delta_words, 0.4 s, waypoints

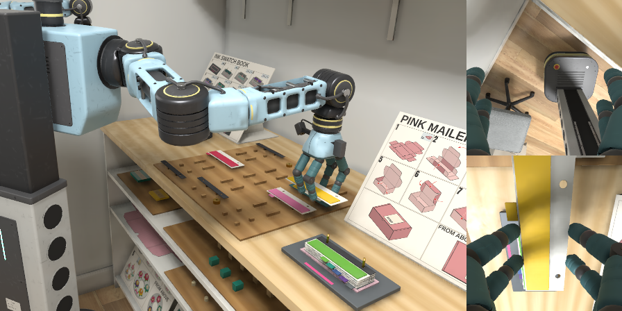R 199 402 856, -1 100 1, 85 0 53, 45, tips 19 -31 131, 19 30 131, -19 30 131, -19 -31 131. L -485 301 1480, 0 100 0, 92 0 -39, 112, tips 19 66 131, 19 -66 131, -19 -66 131, -19 66 131. Base. Camera 538, 1 36 93, 100 -4 0

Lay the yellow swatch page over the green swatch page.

R right 15 down 42 near 104 tipnear 1 close 14t500502500i500495499m500496499r500504499 L right 0 tipaway 0 B500500500
